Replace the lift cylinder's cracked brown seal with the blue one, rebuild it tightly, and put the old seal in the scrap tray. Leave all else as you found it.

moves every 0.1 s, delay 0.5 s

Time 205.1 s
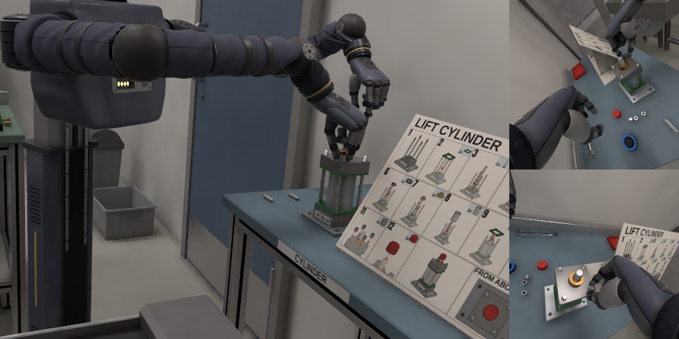C515 R552568534501598520600500493000t514536624i517558626m507544564r490541558l478541552e458524484 L569556588500600500455500589012t515472624i515434626m507457574r490460566l478461559e525536675

R499500502499496499500
Rt505519493i499483493r500501500
Rt505518494
R500500501501507501500t503509497i500492497
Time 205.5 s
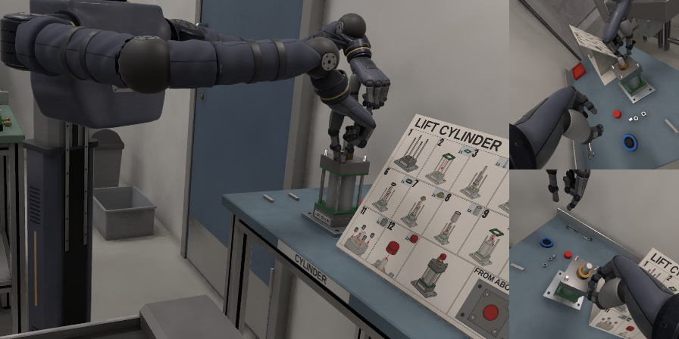C515 R552568534494599511589500546000t515535624i520557626m507544563r490542556l478542551e461528487 L569556588500600500455500589012t515472624i515434626m507457574r490460566l478461559e525536676

R500499499502519502500t499500500i503499500r500499500e494490491
R499497499503530502500t499499500i503501500
R499496499505537501500t500498500i502503500
R498497499506541500500t501497500i501504500e494493492
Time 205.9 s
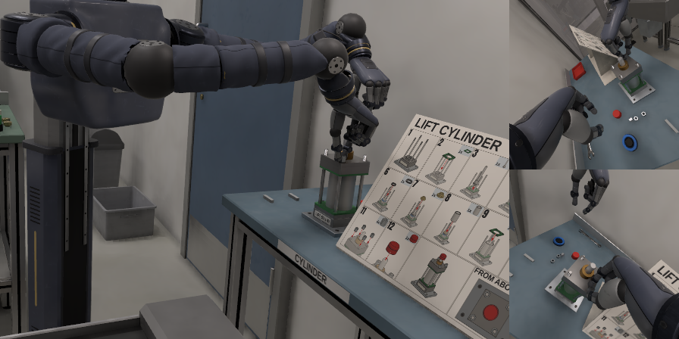C515 R552568534494599509582499557001t514534625i517556626m507545563r490542556l478542551e462530489 L569556588500600500455500589012t515472624i515434626m507457574r490460566l478461559e525536676

R498499499506543500500t501495500i500507500m500499503r500499502l500499502e498503497
R499500499507545499500t501498500i498505500m500499507r500499503l500499503
R499500499507548497500i497503499m500498507r500499507l501498506
R498500500506550496500m500500506l501499503
